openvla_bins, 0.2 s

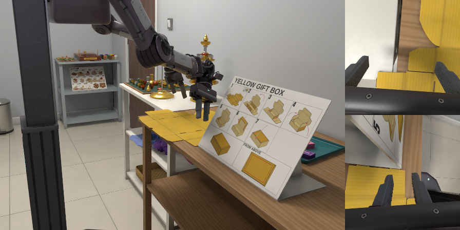R 116 7 1218, -7 94 -33, -74 -27 -61, 30. L 34 -113 1637, 29 86 41, 45 26 -86, 110. Base. Camera 456, 2 -96 -28

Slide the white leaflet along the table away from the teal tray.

138 129 133 121 141 140 70 128 128 128 128 128 128 255 128 128 128
